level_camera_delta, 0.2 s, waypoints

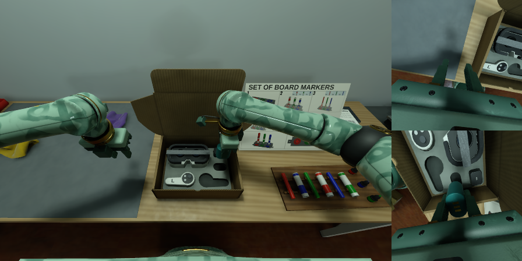R 100 478 306, 0 100 0, 0 0 100, 32. L -239 434 264, 0 99 13, 100 0 1, 35. Base. Head 0 50. Camera 624, 0 77 64, 100 0 0

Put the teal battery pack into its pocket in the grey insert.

R500508500500500500469 L499499499499501500500 B500500500 E501499
